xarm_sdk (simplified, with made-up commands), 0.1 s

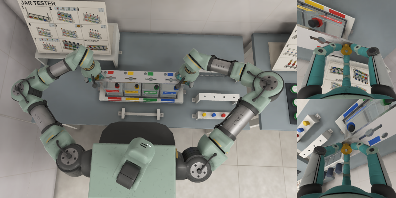R 449 -226 236, 0 0 -100, 91 41 0, 26, tips 0 -21 147, 18 11 147, -18 11 147. L 451 229 236, 0 0 -100, -75 66 0, 27, tips 0 21 147, 19 -11 146, -19 -11 146. Base. Camera 80 -44 1283, 24 0 -97, 3 -100 0
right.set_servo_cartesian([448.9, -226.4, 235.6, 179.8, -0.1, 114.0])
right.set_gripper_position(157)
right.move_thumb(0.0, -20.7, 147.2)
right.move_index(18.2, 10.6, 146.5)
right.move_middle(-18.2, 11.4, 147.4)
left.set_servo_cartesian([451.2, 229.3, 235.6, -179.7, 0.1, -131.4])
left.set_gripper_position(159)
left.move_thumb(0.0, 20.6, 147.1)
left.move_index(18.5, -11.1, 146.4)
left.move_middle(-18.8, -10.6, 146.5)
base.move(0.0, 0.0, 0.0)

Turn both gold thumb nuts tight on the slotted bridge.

right.set_servo_cartesian([449.2, -225.9, 234.8, 179.9, -0.1, 99.7])
right.set_gripper_position(67)
right.move_thumb(0.0, -18.7, 146.1)
right.move_index(14.8, 9.0, 146.4)
right.move_middle(-15.5, 8.9, 145.7)
left.set_servo_cartesian([451.5, 228.4, 235.3, -179.8, 0.0, -146.0])
left.set_gripper_position(150)
left.move_thumb(0.0, 19.8, 146.0)
left.move_index(16.8, -9.9, 146.7)
left.move_middle(-17.6, -10.6, 146.2)
base.move(0.0, -0.1, 0.0)
